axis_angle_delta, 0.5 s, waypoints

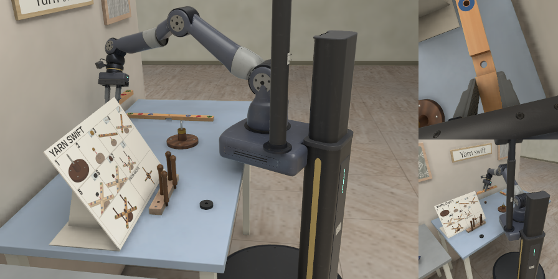R 647 203 184, -18 41 -89, 91 41 0, 30. Base. Camera -588 1196 670, 56 -73 -39, -80 -59 -4

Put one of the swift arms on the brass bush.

position: -4.8 -13.7 1.7; rotation: -0.04 0.07 -1.00 1.2; gripper: 0.0
base: 0.0 0.0 0.0
